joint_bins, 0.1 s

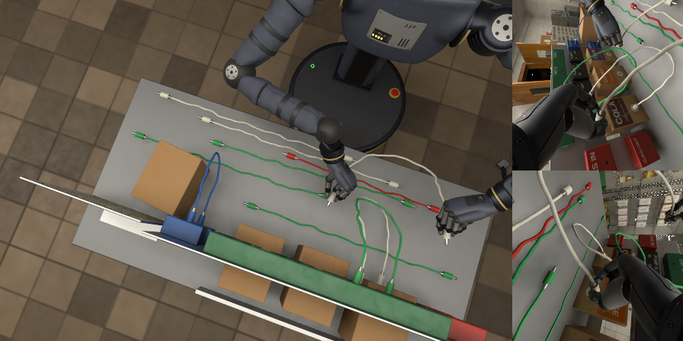R joints 52 28 -69 113 25 -59 -17, 546 11 119, 69 -10 -71, 14 99 -1, 4, tips 16 34 124, 17 60 125, 6 45 63, -10 43 56, -22 42 50. L joints 71 75 -60 115 91 -48 -59, 559 287 287, 69 11 -71, -16 99 0, 3, tips 18 -34 124, 16 -60 125, 7 -45 63, -10 -43 56, -22 -42 51. Torso joints 610. Base. Camera 733 -136 1345, -15 -7 -99, -34 94 -2

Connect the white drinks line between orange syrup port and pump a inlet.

134 124 125 111 144 143 112 0 128 128 128 128 128 128 128 128 128 128 128 128 128 128 128 129 114 129 107 138 121 108 0 128 128 128 128 128 128 128 128 128 128 128 128 128 128 128 128 128 128 128
